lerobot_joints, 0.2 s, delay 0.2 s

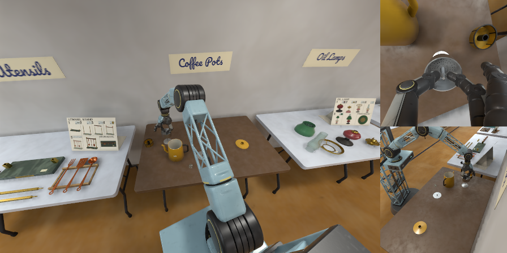R joints 5 54 10 72 -6 52 -40, 896 25 140, 4 6 -100, 71 70 6, 13, tips 0 -19 176, 30 95 177, 0 17 178, -30 95 177. Torso joints 509. Camera 18 169 910, 70 -31 -64, -40 -92 0
{"j1.pos": 5.1, "j2.pos": 54.0, "j3.pos": 10.1, "j4.pos": 72.2, "j5.pos": -6.3, "j6.pos": 52.3, "j7.pos": -40.4, "grip.pos": 9, "thumb_x.pos": 0.0, "thumb_y.pos": -19.4, "thumb_z.pos": 175.9, "index_x.pos": 30.3, "index_y.pos": 94.6, "index_z.pos": 176.6, "middle_x.pos": 0.0, "middle_y.pos": 16.9, "middle_z.pos": 178.1, "ring_x.pos": -30.3, "ring_y.pos": 94.6, "ring_z.pos": 176.6, "t1.pos": 508.7}

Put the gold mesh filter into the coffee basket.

{"j1.pos": 1.5, "j2.pos": 52.5, "j3.pos": 9.5, "j4.pos": 69.6, "j5.pos": -6.9, "j6.pos": 55.8, "j7.pos": -37.1, "grip.pos": 17, "thumb_x.pos": 0.0, "thumb_y.pos": -26.4, "thumb_z.pos": 175.9, "index_x.pos": 30.3, "index_y.pos": 119.4, "index_z.pos": 161.8, "middle_x.pos": 0.0, "middle_y.pos": 23.9, "middle_z.pos": 178.1, "ring_x.pos": -30.3, "ring_y.pos": 119.4, "ring_z.pos": 161.8, "t1.pos": 508.7}
